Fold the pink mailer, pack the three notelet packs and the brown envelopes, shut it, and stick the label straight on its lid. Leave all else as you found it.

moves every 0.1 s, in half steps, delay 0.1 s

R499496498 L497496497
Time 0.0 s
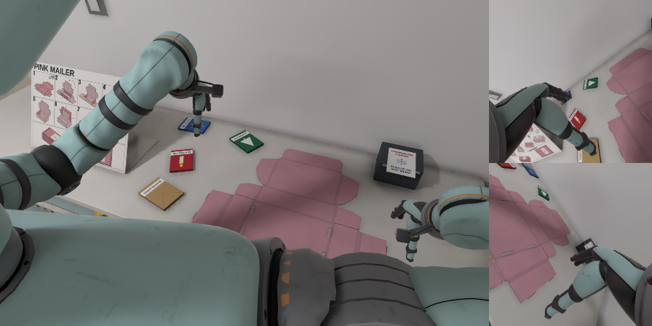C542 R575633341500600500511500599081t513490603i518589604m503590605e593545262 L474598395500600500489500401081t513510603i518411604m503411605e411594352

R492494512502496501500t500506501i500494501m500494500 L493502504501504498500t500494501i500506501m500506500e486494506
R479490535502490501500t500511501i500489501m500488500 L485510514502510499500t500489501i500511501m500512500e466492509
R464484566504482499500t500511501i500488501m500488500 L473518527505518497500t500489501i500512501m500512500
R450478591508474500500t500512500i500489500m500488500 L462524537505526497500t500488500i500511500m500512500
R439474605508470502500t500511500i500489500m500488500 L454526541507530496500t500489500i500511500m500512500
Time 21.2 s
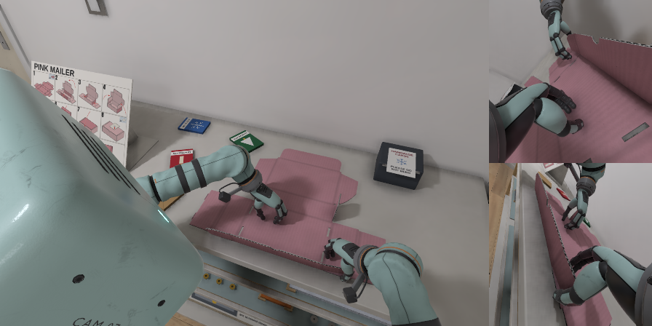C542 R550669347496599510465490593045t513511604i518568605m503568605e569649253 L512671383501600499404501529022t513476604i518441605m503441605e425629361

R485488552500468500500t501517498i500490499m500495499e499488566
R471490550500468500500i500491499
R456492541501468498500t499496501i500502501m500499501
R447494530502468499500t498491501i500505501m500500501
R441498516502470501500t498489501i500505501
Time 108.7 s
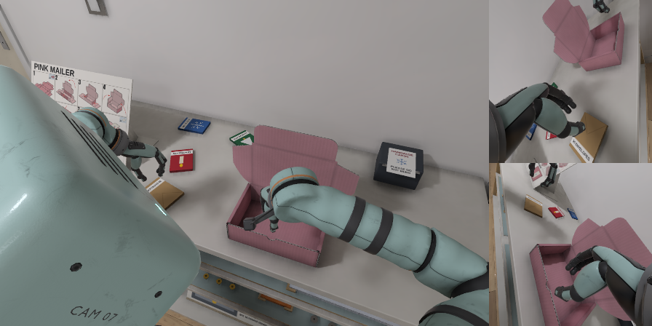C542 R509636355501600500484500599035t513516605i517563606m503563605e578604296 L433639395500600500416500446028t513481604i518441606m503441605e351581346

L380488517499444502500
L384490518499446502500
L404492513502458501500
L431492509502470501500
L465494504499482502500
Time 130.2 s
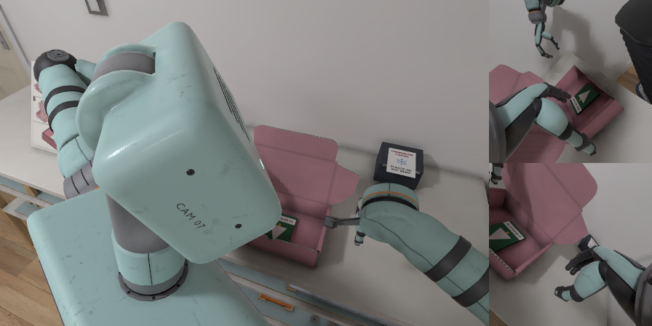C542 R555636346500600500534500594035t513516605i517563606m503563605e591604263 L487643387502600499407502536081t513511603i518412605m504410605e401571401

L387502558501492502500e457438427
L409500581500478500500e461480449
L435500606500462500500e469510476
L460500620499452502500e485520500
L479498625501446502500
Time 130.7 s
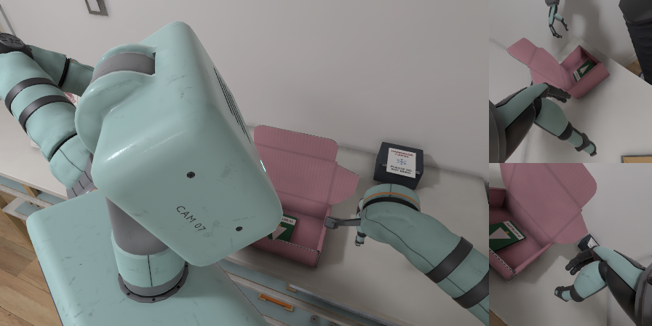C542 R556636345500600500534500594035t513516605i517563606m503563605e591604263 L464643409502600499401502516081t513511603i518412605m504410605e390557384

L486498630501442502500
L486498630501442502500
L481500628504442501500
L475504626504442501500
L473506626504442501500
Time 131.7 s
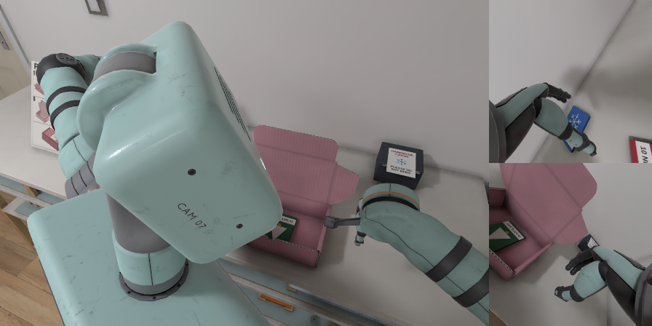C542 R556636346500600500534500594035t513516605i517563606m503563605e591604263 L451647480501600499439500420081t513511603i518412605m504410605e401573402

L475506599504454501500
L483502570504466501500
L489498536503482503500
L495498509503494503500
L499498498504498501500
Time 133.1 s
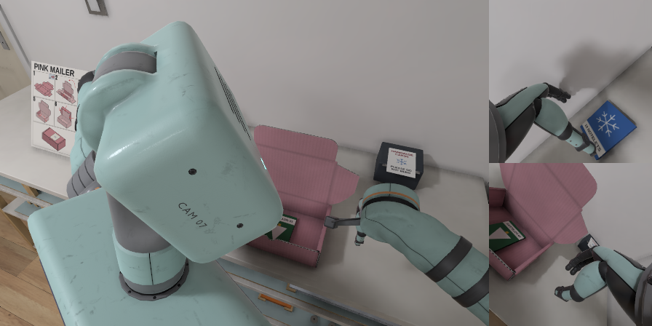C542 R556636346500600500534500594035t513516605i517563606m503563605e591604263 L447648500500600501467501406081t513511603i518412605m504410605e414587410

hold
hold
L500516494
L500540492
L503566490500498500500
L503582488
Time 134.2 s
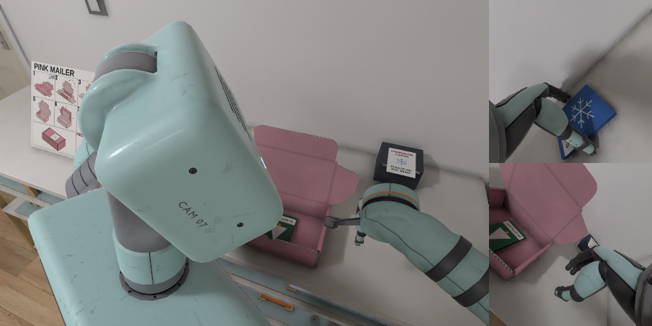C542 R556636346500600500534500594035t513516605i517563606m503563605e591604263 L448671498501600501468501405081t513511603i518412605m504410605e417599412

Lt500487501i500512501m500512500
Lt500496500m500512500
L499500498t500496501i500499500m500498500
Lt501485502i499503501m500498500
Lt501474502i499510502m500501501
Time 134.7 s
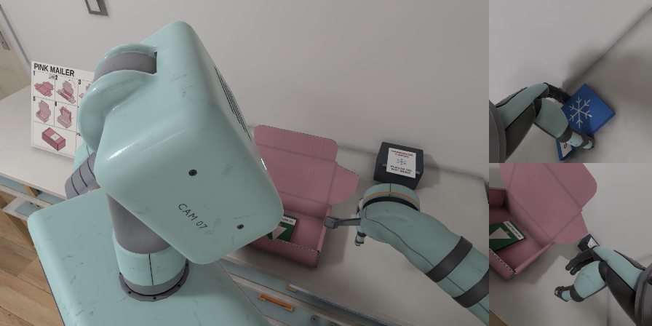C542 R556636345500600500534500594035t513516605i517563606m503563605e591604263 L448672498501600501468502405073t513504604i518418606m504418605e418600412

Lt501474501i499515502m500505501
Lt501475500i499516502m500508500
hold
L499498496t501474500i500515502m500506500
L499492496
L499478496
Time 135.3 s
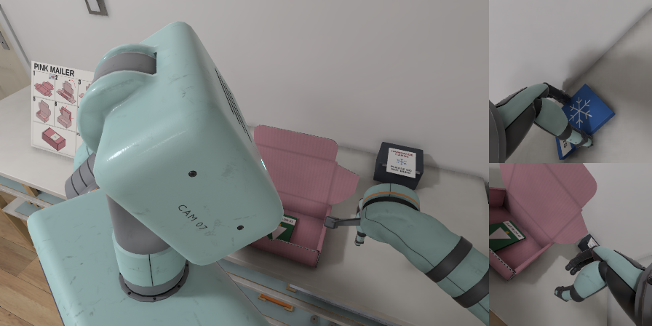C542 R556636345500600500534500594035t513516605i517563606m503563605e591604263 L448672498501600501468502405070t512502605i517419606m504419605e418600412

L499446496e494462500
L499418496
L499406496
L502406492500502500500
L506412473500510500500
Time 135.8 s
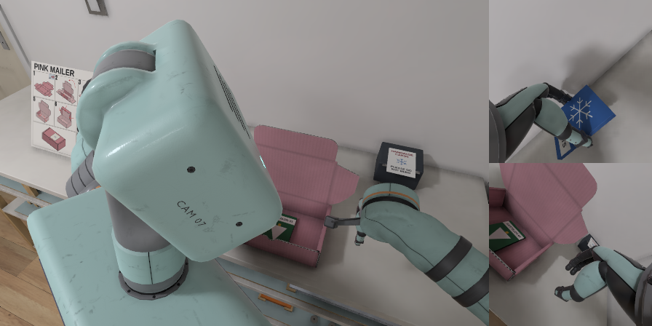C542 R556636345500600500534500594035t513516605i517563606m503563605e591603263 L447657498500600501468501405070t512502605i518419607m504419605e414589411

L512422447500522500500
L520450412498540499500
L525482382498552499500
L528498371498558499500
L531502369498560499500
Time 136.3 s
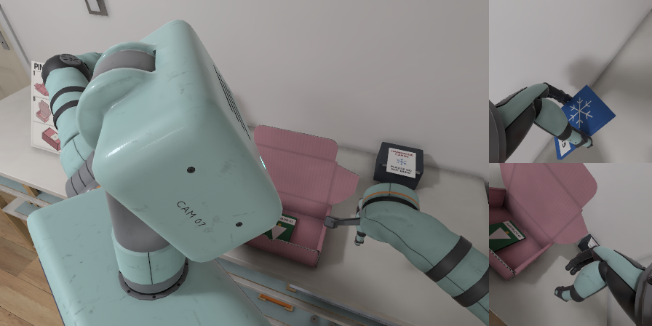C542 R555636346500600500534500594035t513516605i517563606m503563605e591603263 L452642480500600502443502418070t512502605i518419607m504419605e401573402

L531502369498560499500t503474500
L529504369496560499500
L527502368496560499500
L523500367496558499500e477488472
L517500367496558499500
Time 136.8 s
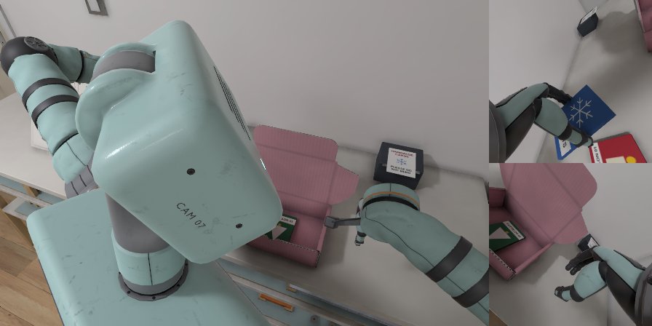C542 R556636346500600500534500594035t513516605i517563606m503563605e591604263 L459643445501600502408501461070t513502605i518419607m504419605e395561391

L513500366498560499500
L511498365498560499500
L514498369498558501500
L535498377498552501500
L558498388496542499500
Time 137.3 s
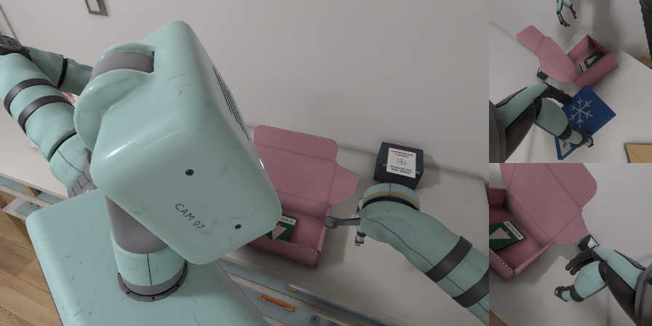C542 R555636345500600500534500594035t513516605i517563606m503563605e591604263 L463643409501600501401501515070t513502605i518419607m504419605e389558384

L588498414496526499500
L611498435498510499500
L621498444498504499500
L624496447
L624494447
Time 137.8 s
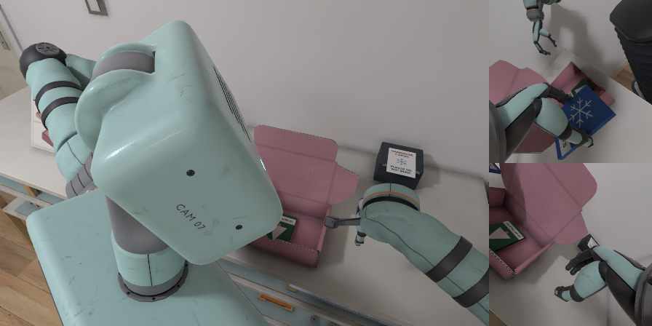C542 R556636346500600500534500594035t513516605i517563606m503563605e591604263 L488644387500600499407500536070t513502605i518419607m504419606e401569400

L620494448501502496500
L599496456e611560539
L570496467
L537496480
hold
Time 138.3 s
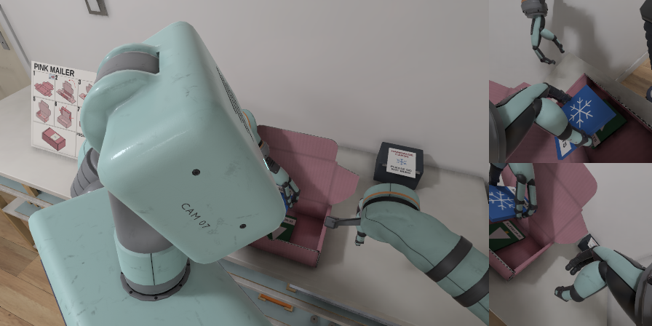C542 R556636346500600500534500594035t513516605i517563606m503563605e591604263 L516643375500600499407500537070t513502605i518419607m504419605e428589415

hold
hold
hold
hold
hold
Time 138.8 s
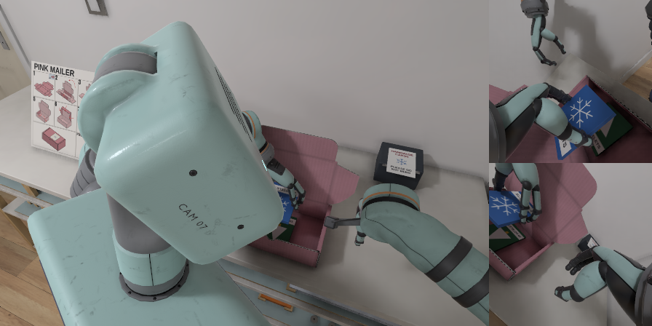C542 R556636345500600500534500594035t513516605i517563606m503563605e591604263 L518643375501600499407501537070t513502605i518419607m504419605e430590415

hold
hold
L498498499
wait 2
Lt501473499
L499500498
L499516498
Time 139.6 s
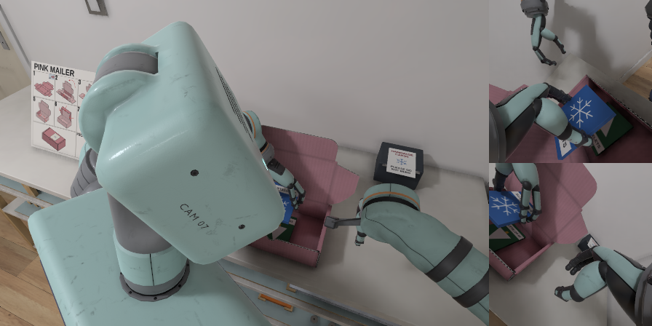C542 R556636345500600500534500594035t513516605i517563606m503563605e591604263 L518644375501600499407501537070t513502605i518419607m504419605e430590415

L501538498
L501562498
L499580498
L499576498
L499562498
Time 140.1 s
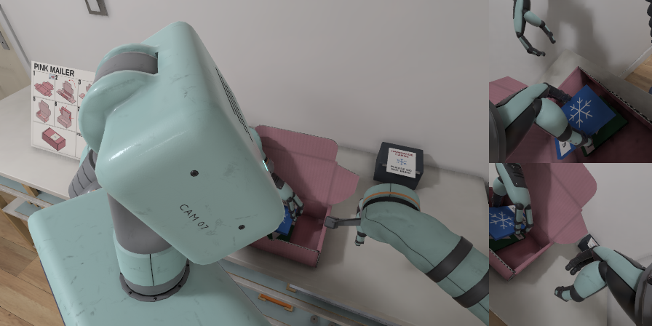C542 R556636345500600500534500594035t513516605i517563606m503563605e591604263 L518657375501600499407501537070t513502605i518419607m504419606e431599415

L499540498
L499522498t501480501i499510502m500504500
Lt500493501i500503501m500501500
Lt500501500i500499500m500499500
Lt500501500i500499500m500499500
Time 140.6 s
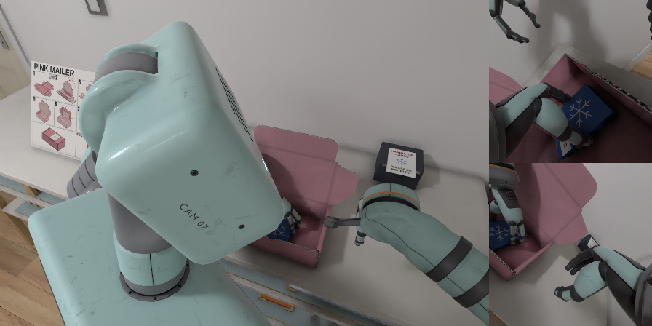C542 R556636345500600500534500594035t513516605i517563606m503563605e591604263 L518668375501600499407501537071t513502605i518418607m504419606e431606414

Lt500501500i500499500m500498500
Lt500501500m500497500
Lt500505499i500499500m500493500
Lt500506499i500497499
Li500496499
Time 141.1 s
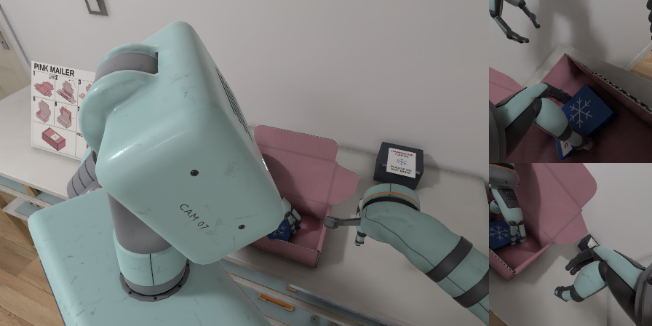C542 R556636345500600500534500594035t513516605i517563606m503563605e591604263 L518668375501600499407501537080t512507604i518416606m504413606e431606414

Li500495499
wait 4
L499496498
L499480498
L501458498
L501436498
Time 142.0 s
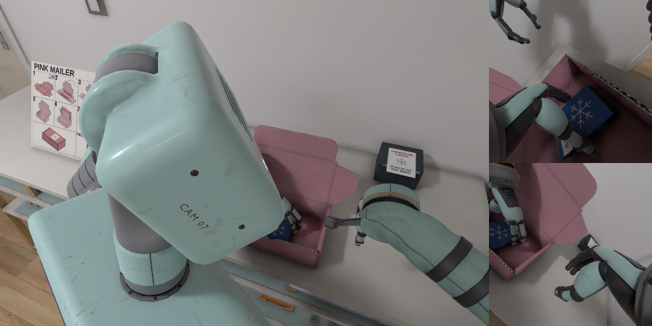C542 R556636345500600500534500594035t513516605i517563606m503563605e591604263 L518667375501600499407501537081t512511603i518413605m504411606e431605414

L498418499
L499410498
L501414498
L501430498
L499450498
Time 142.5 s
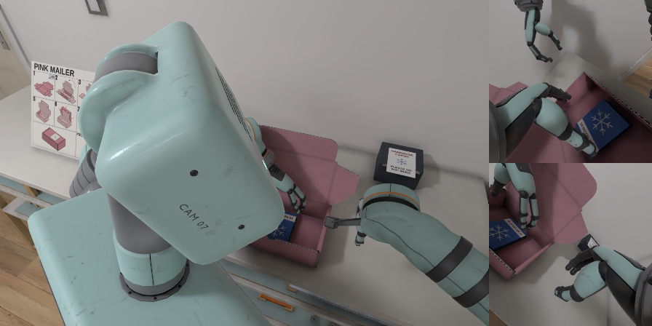C542 R556636345500600500534500594035t513516605i517563606m503563605e591604263 L518646375501600500407501537081t512511603i518413605m504411606e430591415

L499472498
hold
hold
hold
hold
B499500503
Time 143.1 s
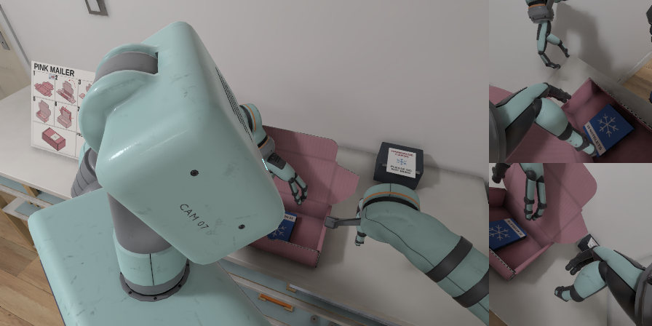C542 R556636345500600500534500594035t513516605i517563606m503563605e591604263 L518639375501600499407501537081t512511603i518413605m504411606e430588415

B496499514
B491498529
B486497542
B483497554
B481496563
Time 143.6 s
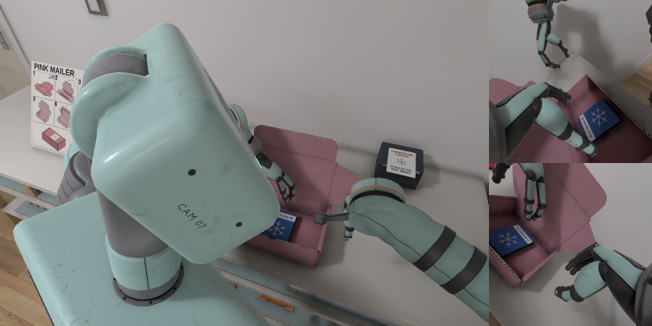C542 R548636350500600500527500596035t513516605i517563606m503563605e590603270 L508639376501600499404501530081t512511603i518413605m504411606e417588409

B479495568
B478495570
B479495567
B481496562
B483496554
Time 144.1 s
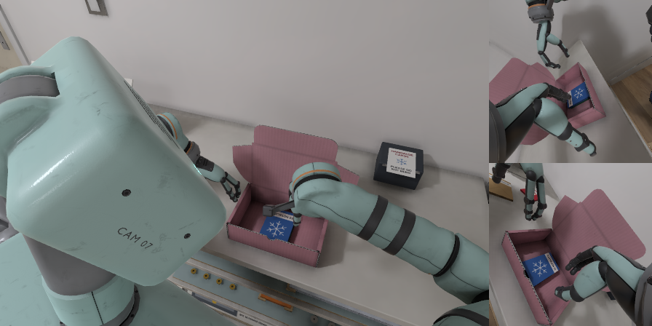C542 R521636359500600500501500600035t513516605i517563606m503563605e582603293 L476639374502600500400502504081t512511603i518413605m504411606e380588383

B487497542
B491498528
B496499513
hold
hold
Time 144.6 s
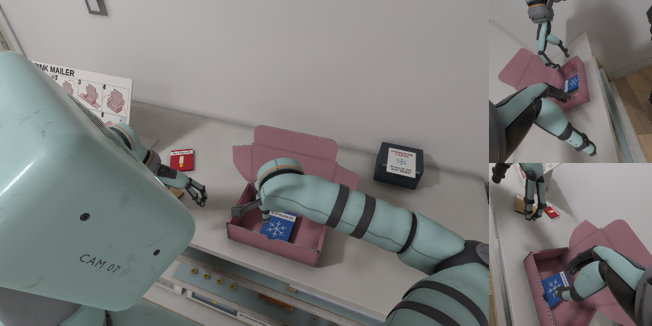C542 R507636361500600500488500599035t513516605i517563606m503563605e576604304 L459639369502600500400502490081t512511603i518413605m504411606e363588365

hold
hold
hold
hold
hold
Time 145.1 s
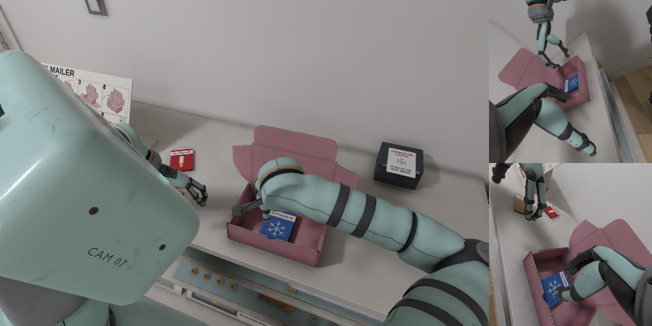C542 R507636361500600500488500599035t513516605i517563606m503563605e576604304 L460639370501600500400501491081t512511603i518413605m504411606e363588365

R515492500505488497500 L495500524500486500500
R530486498512474493500 L487504552500468500500
R544482499518460489500 L480508580500452500500
R557478498523450486500 L476510601502438501500
R563476500525446487500 L473512613502432501500
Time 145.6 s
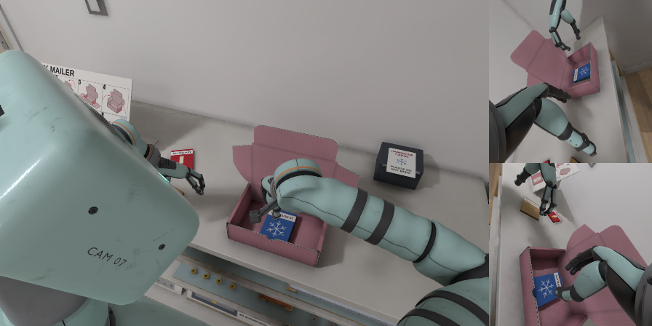C542 R513634362504600509469493595035t513516605i517563606m503563605e581605297 L457641381501600500405501469081t512511603i518413605m504411606e362588364

R565476500525444487500 L471512617502430501500
R565478500525442485500 L471512617502430501500
R565478500525442485500 L471512617502430501500
R564478502525444485500e512502452 L472512615502430501500
R564478502527444485500e506512466 L470512614504430501500
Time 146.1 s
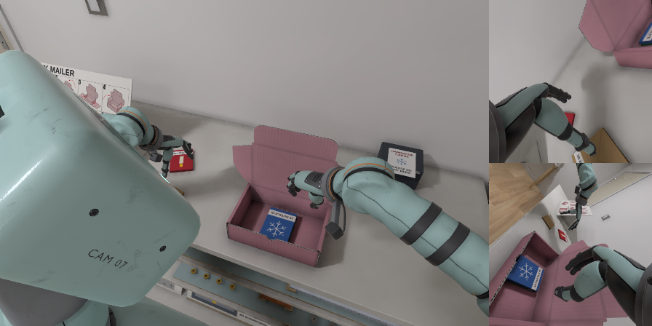C542 R531628363505594535424481562035t513516605i517563606m503563605e589603276 L450645413501600500444500417081t512511603i518413605m504411606e367591367

R565478500525444485500e502518480 L470510614504430501500
R564478502525444485500 L473510611504434501500
R564478502525442485500 L479508590504446501500
R564478502525442485500 L483506564504460501500
R564478502525444485500 L490500533504478501500
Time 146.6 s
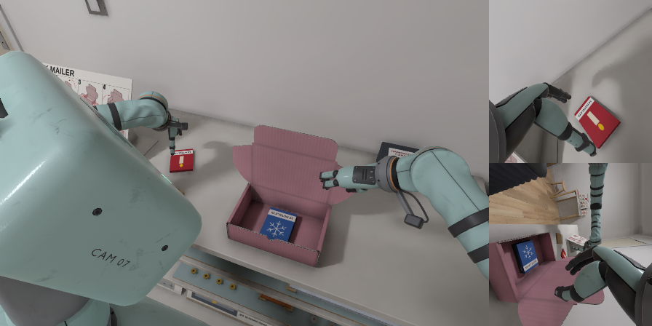C542 R549622365492582557402484509035t513516605i517563606m503563605e590607271 L442649443500600500501500400081t512511603i518413605m504411606e382596375

R562478502524446482500
R548482502519456485500
R533488501514468489500
R516494501507482492500 L499498498500500500500
hold
